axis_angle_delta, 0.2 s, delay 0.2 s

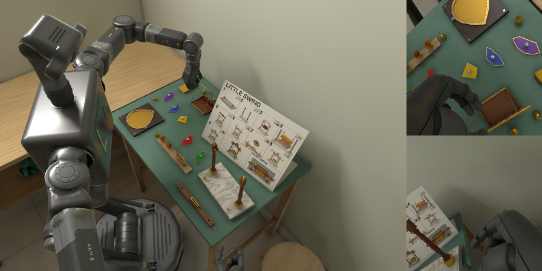R 422 -341 149, 11 94 -31, 99 -11 2, 15, tips 15 26 124, 15 68 125, 7 44 74, -10 40 66, -22 39 60. L 416 434 189, 50 29 -82, 70 42 57, 26, tips 15 -26 124, 24 -67 126, 6 -67 126, -10 -41 66, -21 -39 60. Base. Camera 297 -648 1110, 9 63 -77, 99 -13 0

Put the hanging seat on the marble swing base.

right position: 0.0 0.0 0.0; gripper: 1.6; thumb: 0.0 0.0 0.0; index: 0.0 0.0 0.0; middle: 0.0 0.0 0.0; ring: 0.0 0.0 0.0; little: 0.0 0.0 0.0
left position: 2.4 1.0 -3.3; rotation: 0.65 0.52 -0.55 0.8; thumb: 0.0 0.0 0.0; index: 0.0 0.1 0.0; middle: 0.0 0.0 0.0; little: 0.0 0.0 0.0
base: 0.0 0.0 0.0
